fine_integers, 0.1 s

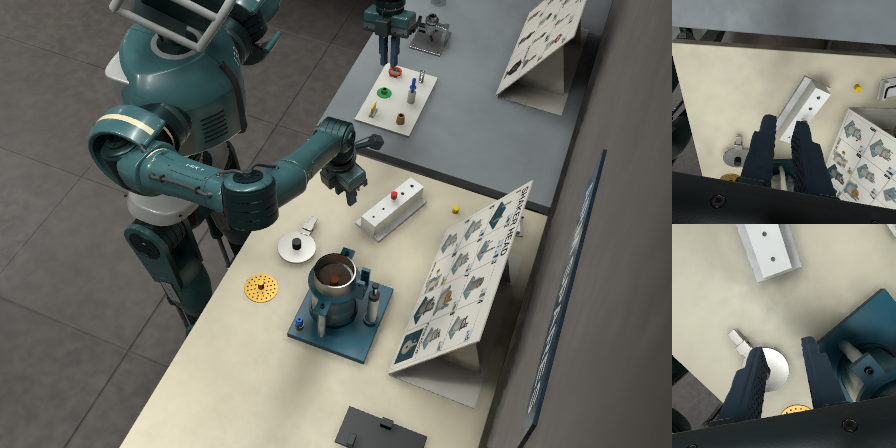R 392 13 1065, 9 15 -99, 88 -48 0, 30. L 361 354 1166, 15 -22 -96, 98 -11 18, 15. Base. Camera 722 -956 2294, -21 57 -79, 92 38 3
39204,1325,106494,-26233,-15545,-2279,3040,36084,35383,116566,21647,18922,-423,1483,0,0,0

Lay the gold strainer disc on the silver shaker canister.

36797,-1848,103735,-26337,-16119,-1592,3570,36079,35388,116562,21648,18921,-423,1483,-2,12,-1
